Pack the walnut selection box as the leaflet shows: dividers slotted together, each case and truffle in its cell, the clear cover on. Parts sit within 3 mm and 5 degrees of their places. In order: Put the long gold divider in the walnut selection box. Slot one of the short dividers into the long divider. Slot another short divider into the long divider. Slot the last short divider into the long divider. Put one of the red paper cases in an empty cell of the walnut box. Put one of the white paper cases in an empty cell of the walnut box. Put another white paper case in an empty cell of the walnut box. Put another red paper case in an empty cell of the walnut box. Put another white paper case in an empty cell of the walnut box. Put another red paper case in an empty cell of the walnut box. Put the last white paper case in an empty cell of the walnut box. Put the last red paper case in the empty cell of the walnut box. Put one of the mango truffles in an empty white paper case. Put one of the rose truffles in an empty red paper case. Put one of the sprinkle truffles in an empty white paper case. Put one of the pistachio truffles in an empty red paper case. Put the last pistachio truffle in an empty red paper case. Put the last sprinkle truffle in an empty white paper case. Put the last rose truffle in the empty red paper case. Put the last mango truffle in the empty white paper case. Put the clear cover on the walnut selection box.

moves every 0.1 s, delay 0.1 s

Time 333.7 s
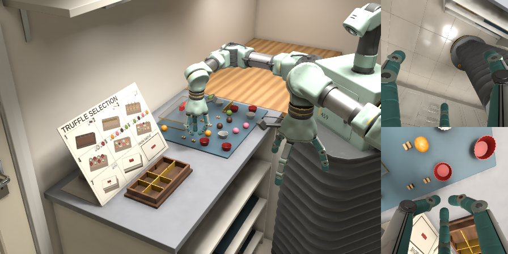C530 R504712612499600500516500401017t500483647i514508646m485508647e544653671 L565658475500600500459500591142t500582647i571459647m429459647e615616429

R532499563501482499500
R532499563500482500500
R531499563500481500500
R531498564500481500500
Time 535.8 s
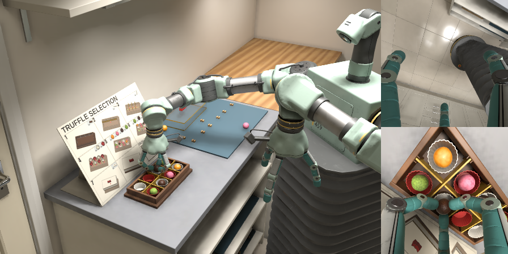C530 R467726563500600500477500403020t500480632i515508632m484508632e514669616 L556658459500600500459500591142t500582647i571459647m429459647e606616412

hold
hold
hold
hold
hold
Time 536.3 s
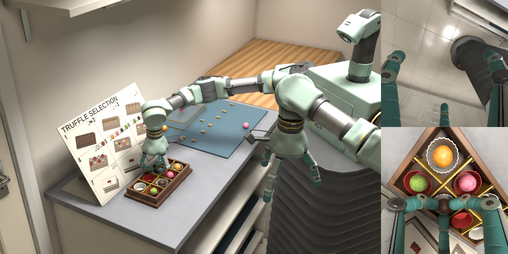C530 R467726563500600500477500403020t500480632i516508632m484508632e514669616 L556658459500600500459500591142t500582647i571459647m429459647e606616412

R501499501
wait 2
R502498501
R503499502t500503498i498498498m503498498
Rt500501499i499499499m501499499
R502499501t500499500i501500500m499500500
Rt500498500i502501500m498501500
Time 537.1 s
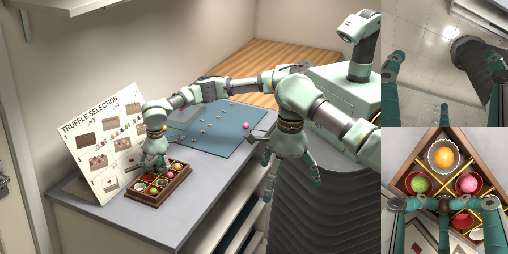C530 R467726563500600500477500403020t500480632i516508632m484508632e514669616 L556658459500600500459500591142t500582647i571459647m429459647e606616412

Rt500497500i503502500m497502500
hold
hold
Rt500498501
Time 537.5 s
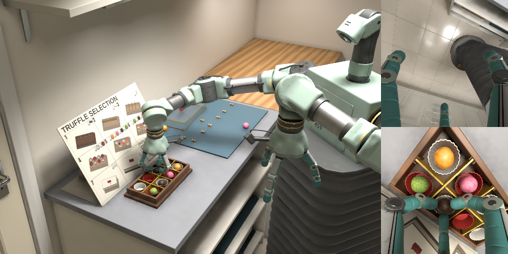C530 R467726563500600500477500403026t500478632i518510632m481509632e514669616 L556658459500600500459500591142t500582647i571459647m429459647e606616412

Rt500498501
hold
Rt500500501i500501500m501501500
Rt500503500i497499499m504499499
Rt500505498i494497497m506497497
Rt500505498i493496496m507496496
Rt500500501i501501501m498501501
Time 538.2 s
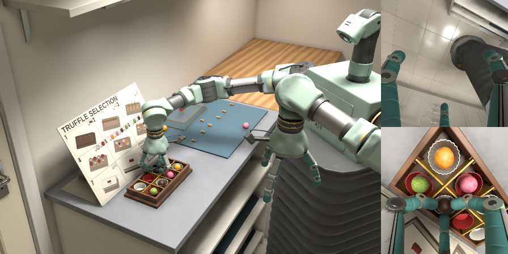C530 R467726563500600500477500403022t500480632i516509631m484509631e514669616 L556658459500600500459500591142t500582647i571459647m429459647e606616412

hold
hold
R504485502t500497500i504502501m496502501
R508472507500498500500t500494501i504502501m496503501
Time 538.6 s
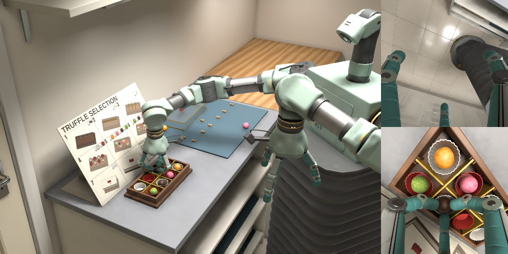C530 R467726563500600500477500403023t500481632i517510632m483510632e514669616 L556658459500600500459500591142t500582647i571459647m429459647e606616412

R521468520500495500500t500493500i506503500m495503500
R536473533500493500500t500496500i504502500
R547483545500491500500t500498500
R552490549500491500500
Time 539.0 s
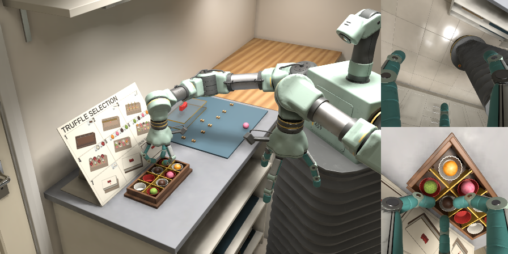C530 R472718568500600500481500402035t500474632i522512632m478513632e516665624 L556658459500600500459500591142t500582647i571459647m429459647e606616412

R554495551500490500500
R554497550500490499500
R554497550500490499500
R553497549500490499500
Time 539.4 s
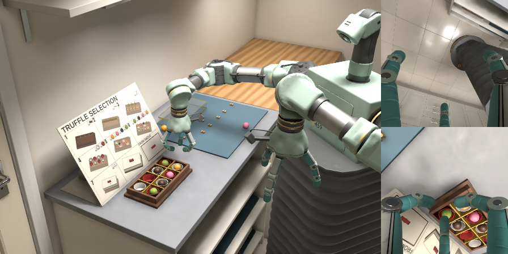C530 R489716585499600500492500400036t500473633i523513632m477513632e527662645 L556657459500600500459500591142t500582647i571459647m429459647e606616412

R554498550500490499500
R554498550500490499500
R554498550500490500500
R553498550500490500500
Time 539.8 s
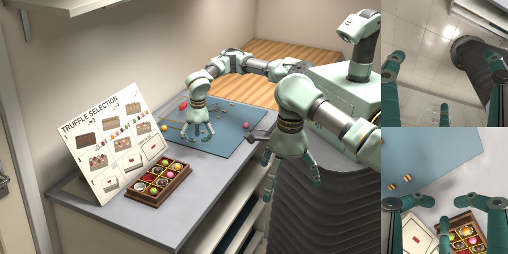C530 R507716602500600500503500400036t500473633i523513632m477513632e544655662 L556658459500600500459500591142t500582647i571459647m429459647e606616412

R554498549500490500500
R554499549500490499500e563452526
R554499549501491499500e564453520
R553500549500491500500e566455513
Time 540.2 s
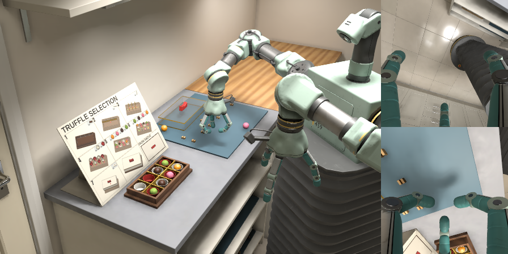C530 R524716619500600500515500401036t500473633i523513632m477513632e564640674 L556658459500600500459500591142t500582647i571459647m429459647e606616412

R553500550500491500500e568455508
R554500550500490500500e568458502
R553501549500490500500
R551502546500491500500
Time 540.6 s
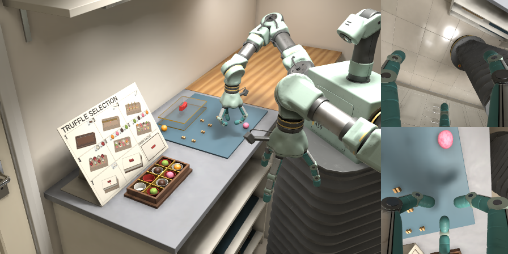C530 R541716635500600500525500403036t500473633i523513632m477513632e587624678 L556658459500600500459500591142t500582647i571459647m429459647e606616412

R543507539500492500500
R534509531501494500500
R521508519501496500500
hold
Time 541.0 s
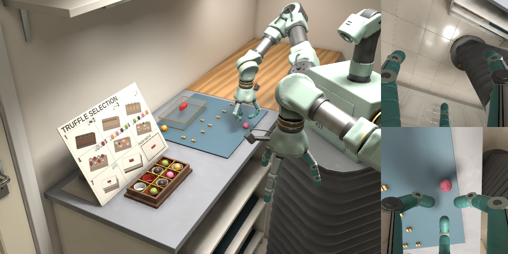C530 R556719649500600500535500406036t500473633i523513632m477513632e604615676 L556657459500600500459500591142t500582647i571459647m429459647e606616413

hold
hold
R502499500
hold
R502505500500497500500
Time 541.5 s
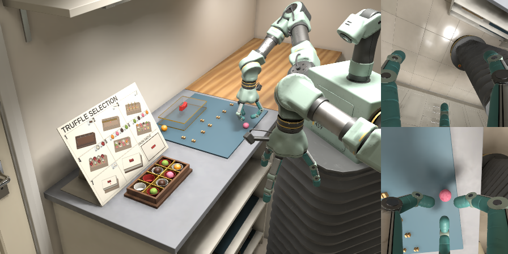C530 R558720652500600500536500407036t500473633i523513632m477513632e606615676 L556658459500600500459500591142t500582647i571459647m429459647e606616413

R503516499500493500500
R503525499500491500500
R503527499
R502521499500496500500
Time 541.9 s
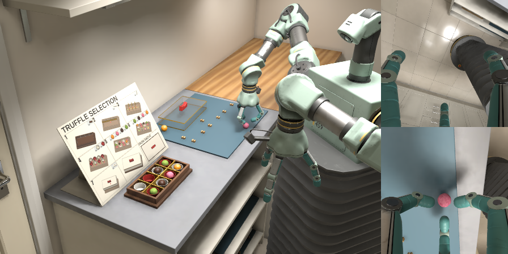C530 R559725652500600500543500410036t500473633i523513632m477513632e604617676 L556658459500600500459500591142t500582647i571459647m429459647e606616413

R501512499
hold
R501500500500500500500
Rt500506500i496498500m504498500
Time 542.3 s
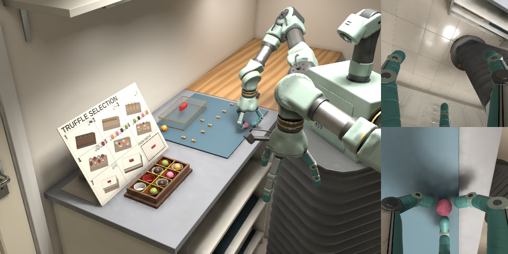C530 R559730651500600500545500411036t500473633i523513632m477513632e600620678 L556658459500600500459500591142t500582647i571459647m429459647e606616413

hold
Rt500506500i496498500m504498500
Rt500504500i496498500m504498500
Ri496498500m504498500
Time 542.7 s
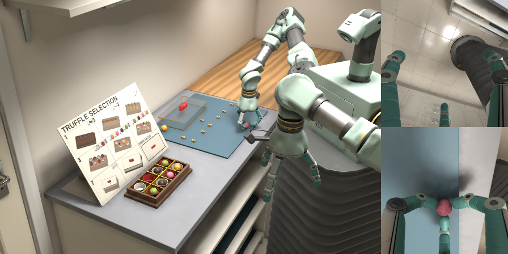C530 R559730652500600500545500410026t500480633i519511632m481511632e600620678 L556658459500600500459500591142t500582647i571459647m429459647e606616413

Rt500503500i496498500m504498500
Rt500498500i496498500m499500500
Rt500500499i499500500m501499500
Rt500502498i498498498m504497498
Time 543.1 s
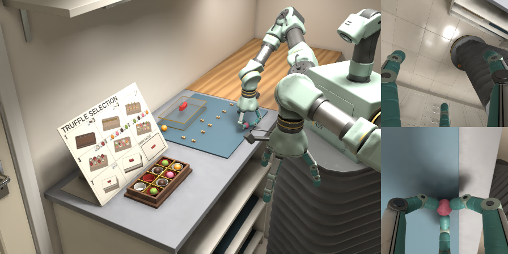C530 R559730652500600500545500411022t500480633i515509633m483510633e600620678 L556658459500600500459500591142t500582647i571459647m429459647e606616413

Rt500504498i496497497m506496497
hold
Rt500504498i495498497
hold
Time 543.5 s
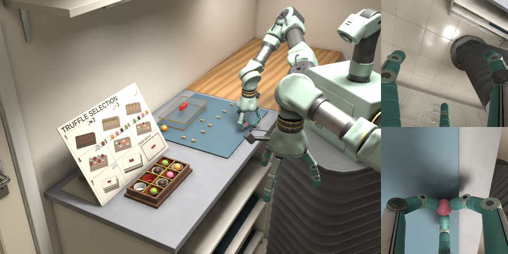C530 R559730652500600500545500410020t500481632i515508632m484509633e600620678 L556658459500600500459500591142t500582647i571459647m429459647e606616413

hold
hold
hold
R501499498
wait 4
R501492500
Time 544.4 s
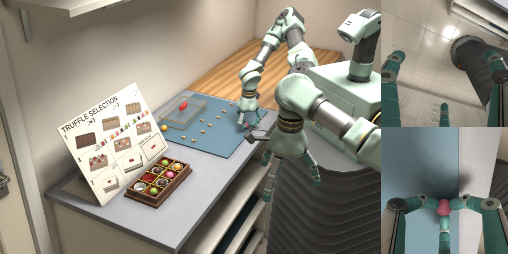C530 R559730651500600500545500411020t500481632i515508632m484509633e600621678 L556658459500600500459500591142t500582647i571459647m429459647e606616413

R501484500
R501473500
R502468499
R502474499
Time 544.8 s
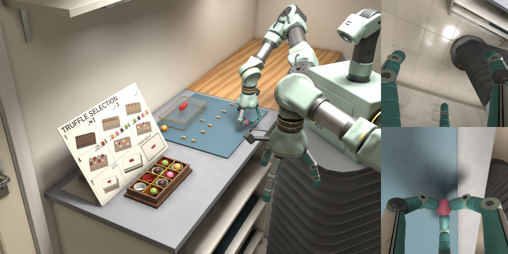C530 R559725651500600500545500410020t500481632i515508632m484509633e602618677 L556658459500600500459500591142t500582647i571459647m429459647e606616413

hold
hold
hold
hold
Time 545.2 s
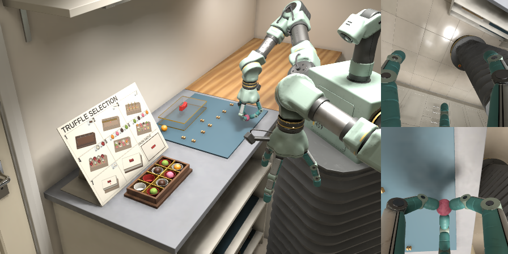C530 R559720651500600500545500411020t500481632i515508632m484509633e605614675 L556658459500600500459500591142t500582647i571459647m429459647e606616413

hold
R492493490500502500500
R482488480500504500500
R468487466500507500500
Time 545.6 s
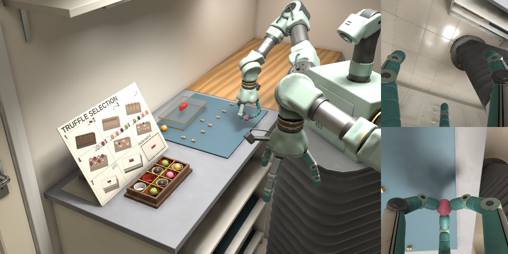C530 R558719650500600500544500410020t500481632i515508632m484509633e605614675 L556658459500600500459500591142t500582647i571459647m429459647e606616413

R459489457500509500500
R453493451500510500500
R451495449500510500500
R451496448500510500500
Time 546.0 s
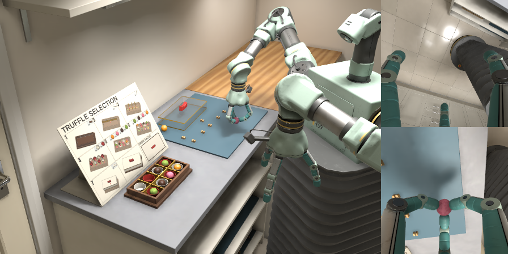C530 R544716636501600500535500406020t500481632i515508632m484509633e591620677 L556658459500600500459500591142t500582647i571459647m429459647e606616413

R451496448500510501500
R452496448499510501500
R451496448499510501500
R451497448500510500500
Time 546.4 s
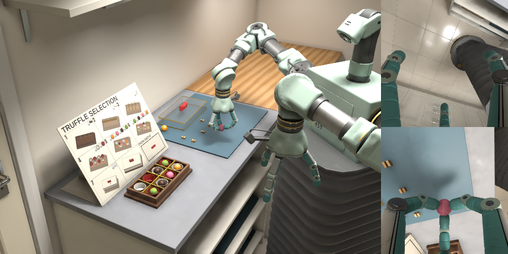C530 R527715619500600500524500403020t500481632i515508632m484509633e569635676 L556658459500600500459500591142t500582647i571459647m429459647e606616413

R451497447500510500500
R451497447500510500500e438549459
R452497448500510501500
R451497448500510501500
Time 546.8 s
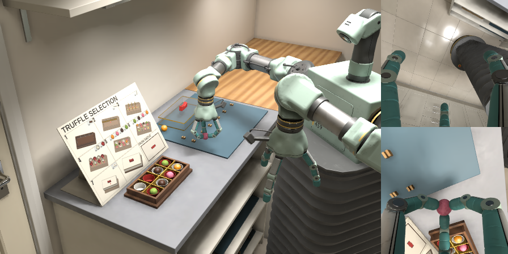C530 R510715602501600500512500401020t500481632i515509632m484509633e547654665 L556658459500600500459500591142t500582647i571459647m429459647e606616412

R451498448500510501500
R451498448500510500500
R452498448500510500500
R452498448500510501500t500504498i494498497m506497497
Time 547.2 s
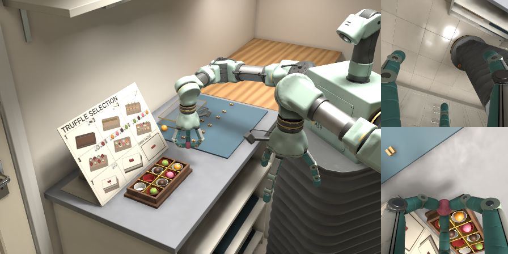C530 R494715585501600500501500400020t500481632i515509632m484509633e530663648 L556658459500600500459500591142t500582647i571459647m429459647e606616412

R451499448500510501500m505498497
R451499449500510501500m506497497
R451500449500510501500t500505497i493497496m507497496e470497433
R453503450500510501500m508496495e474494432
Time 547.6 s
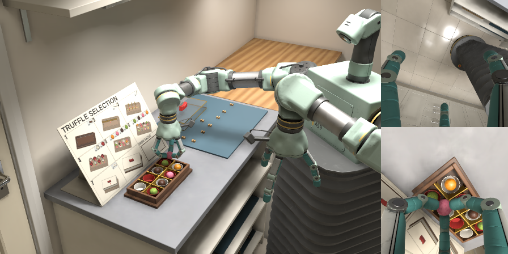C530 R477715568501600500489500401020t500481632i515509632m484509633e518665628 L556658459500600500459500591142t500582647i571459647m429459647e606616412

R455507453500510501500e479494432
R465516464500508501500
R477523476500506501500
R489526488e498509476
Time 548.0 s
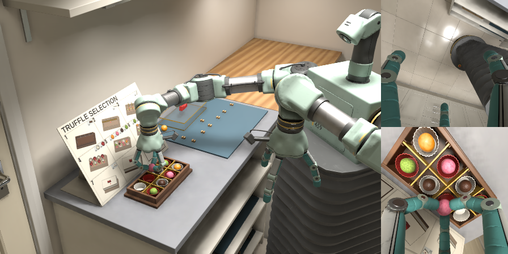C530 R463718553501600500479500402020t500482632i515509632m484510633e510663607 L556658459500600500459500591142t500582647i571459647m429459647e606616412

R496524496e500508488
R500515500t500503498i494498497m505497497
R501508501500500501500
hold
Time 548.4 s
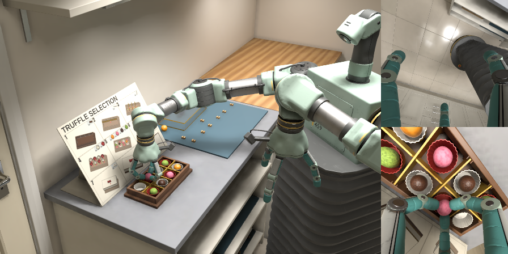C530 R461726551501600500477500403020t500482632i515509632m484510633e510666602 L556658459500600500459500591142t500582647i571459647m429459647e606616412

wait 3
R501498501
hold
R501498502
hold
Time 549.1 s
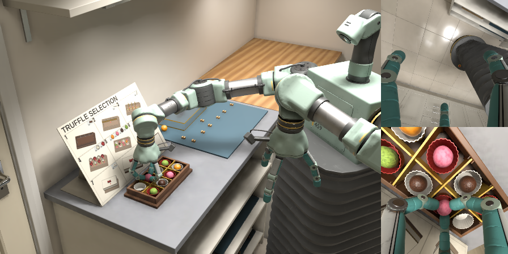C530 R461726551500600500477500403020t500481632i515509632m484509633e510666602 L556658459500600500459500591142t500582647i571459647m429459647e606616412

hold
R501498501
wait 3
R502499500t500502499i496499498m504498498
Rt500501499i498499499m501499499
Rt500499500i501500500m499500500
Rt500498500i502501500m498501500
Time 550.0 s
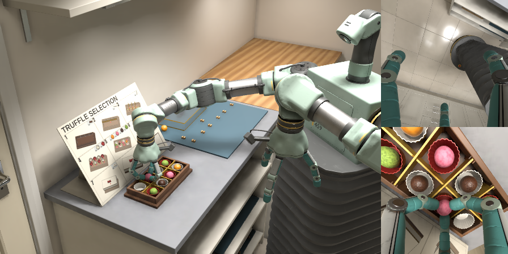C530 R461726551500600500477500403020t500481632i515509632m484510633e510666602 L556658459500600500459500591142t500582647i571459647m429459647e606616412

Rt500497500i503502500m498501500
hold
Ri502501500
hold
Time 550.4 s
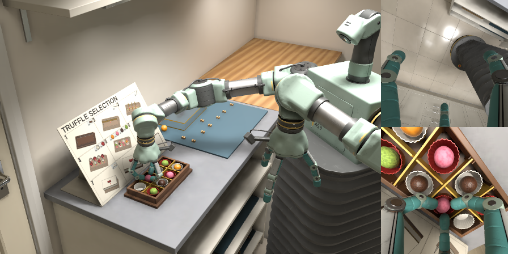C530 R461726551500600500477500403026t500478632i518510632m482511633e510666602 L556658459500600500459500591142t500582647i571459647m429459647e606616412

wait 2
Rt500501500i499500500m501499499
Rt500503499i497498498m504498498
Rt500505498i494497497m506496496
Rt500505498i493496496m507496496
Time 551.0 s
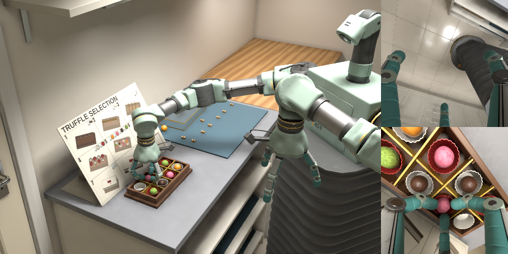C530 R461726551500600500477500403023t500480632i517510631m484510632e510666602 L556658459500600500459500591142t500582647i571459647m429459647e606616412

Rt500499502i502501502m498501502
Rt500497502
Rm495503504
Ri502501501m497502501
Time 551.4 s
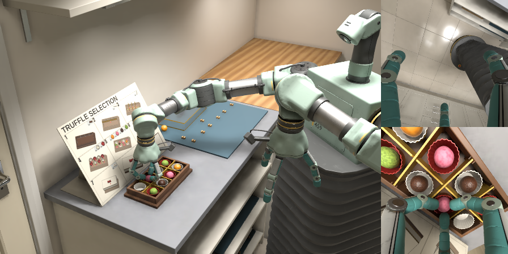C530 R461726551500600500477500403022t500480632i516509632m484509632e510666602 L556658459500600500459500591142t500582647i571459647m429459647e606616412

Rm499501500
hold
hold
R501499500
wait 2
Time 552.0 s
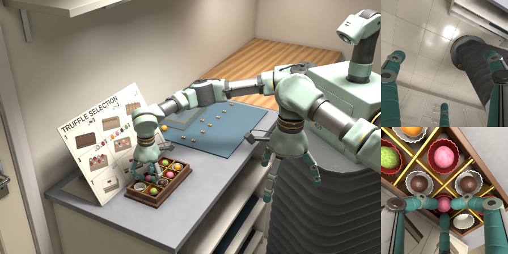C530 R461726551500600500477500403024t500480632i517510633m482510633e510666602 L556658459500600500459500591142t500582647i571459647m429459647e606616412

hold
R504485502500499500500t500498500i502501500m499501500
R509473507500498500500t500495500i504503500m496502500
R522469520500494500500t500495500i505503500
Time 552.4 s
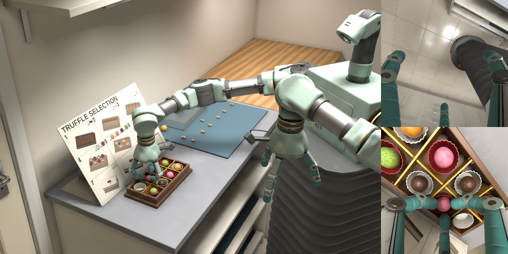C530 R461725551501600500477500403026t500479632i518510633m482511633e510666602 L556658459500600500459500591142t500582647i571459647m429459647e606616412

R537475533500491499500i503502500
R547484544501489498500m498501500
R552490548501488498500
R553495550501488498500
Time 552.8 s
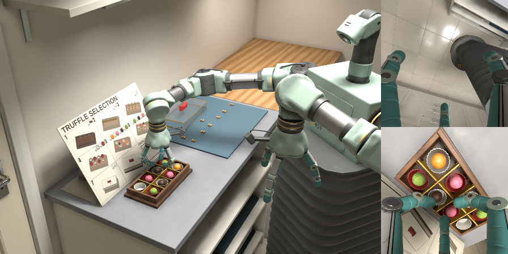C530 R472717562501600501487501401034t500474632i522513633m478513633e512662616 L556658459500600500459500591142t500582647i571459647m429459647e606616412

R552497551501487498500
R550498552501487497500
R549497554501487497500
R546497556501488497500
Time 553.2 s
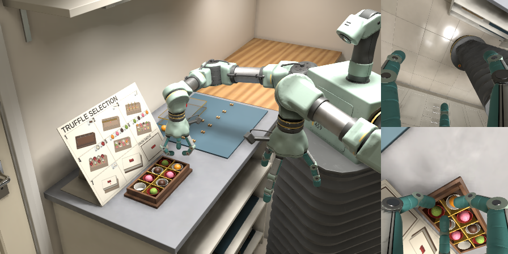C530 R489716579502600502501502400035t500474632i522513633m478513633e521660637 L556658459500600500459500591142t500582647i571459647m429459647e606616412

R544498558501488498500
R540498560501488498500
R536498561501488498500
R529498564501488498500
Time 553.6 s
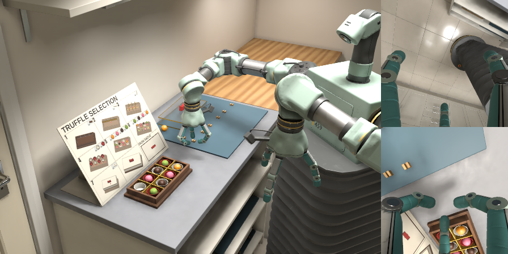C530 R502716598504600503515503401035t500474632i522513633m478513633e535656655 L556658459500600500459500591142t500582647i571459647m429459647e606616412

R520498566502487498500
R506498568502487499500
R491499566502488499500
R474500560502488499500
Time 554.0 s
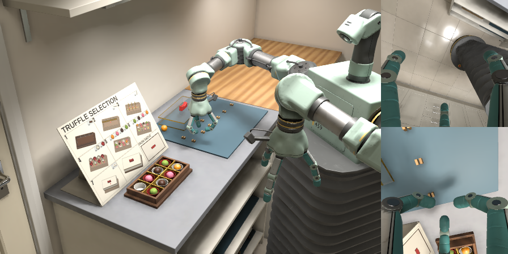C530 R508716620505600506530504405035t500474632i522513633m478513633e551649668 L556657459500600500459500591142t500582647i571459647m429459647e606616413

R459500552502488499500
R447500542502487499500
R440500534502487499500
R437501525502488499500
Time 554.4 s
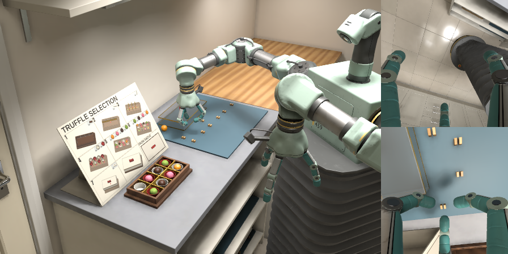C530 R494716638506600508543505410035t500474632i522513633m478513633e552649669 L556658459500600500459500591142t500582647i571459647m429459647e606616413

R438502518502488500500
R446506512502490500500
R458509508502491501500
R475508504
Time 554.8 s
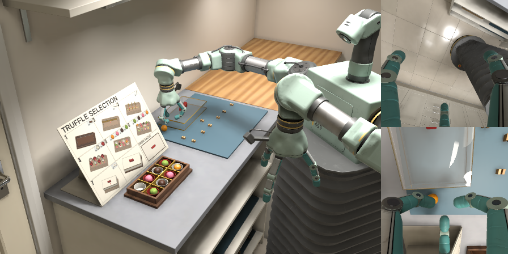C530 R474718644506599510554505416035t500474632i522513633m478513633e540654659 L556658459500600500459500591142t500582647i571459647m429459647e606616412

R488504501501497501500
hold
hold
hold
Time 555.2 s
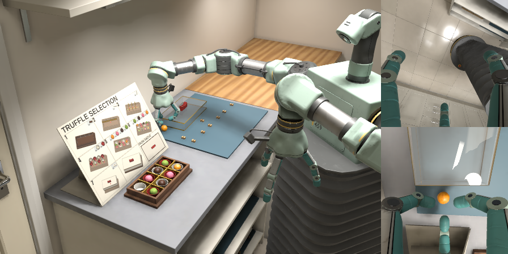C530 R469720645506599511557506418035t500474632i522513633m478513633e535656655 L556658459500600500459500591142t500582647i571459647m429459647e606616412

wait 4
R502498499
hold
hold
R501510500
R501521500
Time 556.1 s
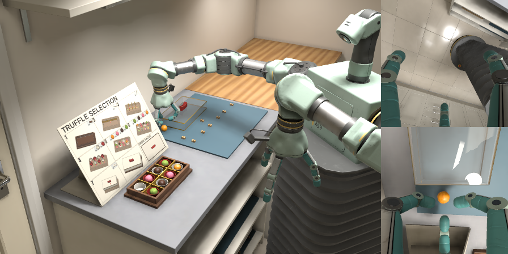C530 R469720645505599511557506418035t500474632i522513633m478513633e535656655 L556658459500600500459500591142t500582647i571459647m429459647e606616412

R501527500
R501525500
R501516500
hold
